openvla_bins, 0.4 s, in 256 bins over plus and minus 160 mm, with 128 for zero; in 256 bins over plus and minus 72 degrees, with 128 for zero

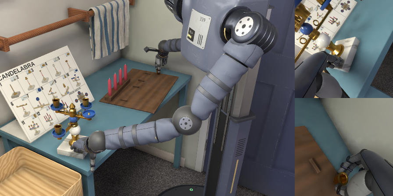R 70 -179 2031, -3 87 49, -6 -50 87, 22, tips 15 26 124, 24 63 125, 6 63 125, -10 40 66, -21 39 59. L -241 242 1284, -19 80 57, 49 58 -65, 96, tips 15 12 123, 21 -106 124, 4 -106 125, -13 -107 122, -28 -104 102. Base. Camera 882, 3 -87 -49

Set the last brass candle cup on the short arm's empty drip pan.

128 123 124 128 128 128 16 128 131 127 128 127 128 128 126 127 128 128 126 128 128 126 128 128 128 128 128 128 255 128 128 128 128 128 128 128 128 128 128 128 128 128 128 128 128 128 128
